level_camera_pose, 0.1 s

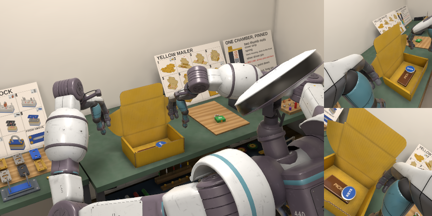R 29 825 1522, 0 100 1, -50 -1 86, 67, tips 21 14 153, 30 102 155, 6 102 154. L -268 761 1376, 26 97 -2, -7 0 -100, 36, tips 21 -30 153, 30 -86 155, 6 -86 155. Base. Camera 1849, -2 45 89, 100 5 0
R507706630500600501450499586067t500500500i500500500m500500500 L433690594526597498493500400036t500500500i500500500m500500500 B500500500

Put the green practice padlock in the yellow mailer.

R520706636500600500433500574068
